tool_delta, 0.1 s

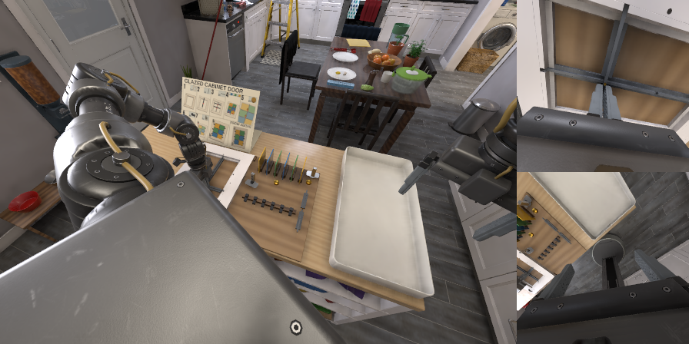R 319 308 176, 0 100 0, 67 0 -74, 110. L -227 694 513, 3 100 -1, 34 0 94, 4. Base. Head 48 50. Camera 1612, 0 77 64, 100 0 0

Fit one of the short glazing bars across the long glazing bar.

R500500500 L499502501500501499496 B500500500 E499500
